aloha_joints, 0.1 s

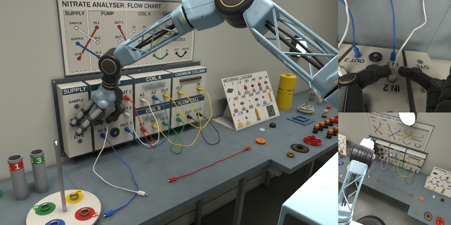R joints 5 54 30 74 -42 44 -50, 943 168 188, 31 0 -95, 4 100 1, 14, tips 0 -20 158, 30 124 157, 0 18 160, -30 120 161. Torso joints 521. Base. Camera 13 701 652, 67 -65 -37, -68 -73 3
[0.086, 0.951, 0.522, 1.299, -0.725, 0.759, -0.876, 0.09, 0.000, -0.020, 0.158, 0.030, 0.124, 0.157, 0.000, 0.018, 0.160, -0.030, 0.120, 0.161, 0.521, 0.000, 0.000, 0.000]

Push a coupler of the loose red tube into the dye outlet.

[0.086, 0.951, 0.522, 1.299, -0.726, 0.759, -0.875, 0.11, 0.000, -0.021, 0.158, 0.030, 0.125, 0.157, 0.000, 0.018, 0.160, -0.030, 0.122, 0.159, 0.521, 0.000, 0.000, 0.000]
